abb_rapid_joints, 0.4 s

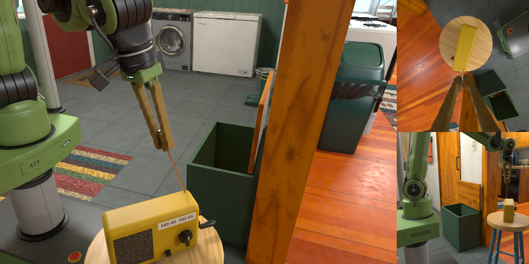R joints 21 11 118 12 82 -92, 660 -183 870, 19 13 -97, -92 36 -13, 4. Torso joints 26. Camera 863 -615 1141, -26 85 -46, 95 31 3
MoveAbsJ [21.0,11.3,118.1,11.6,81.6,-91.5], vmax, fine, tool0;
g_MoveTo 3.5;
Set_torso [26.4];

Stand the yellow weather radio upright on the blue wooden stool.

MoveAbsJ [20.7,11.6,118.8,11.7,81.6,-91.2], vmax, fine, tool0;
g_MoveTo 0.0;
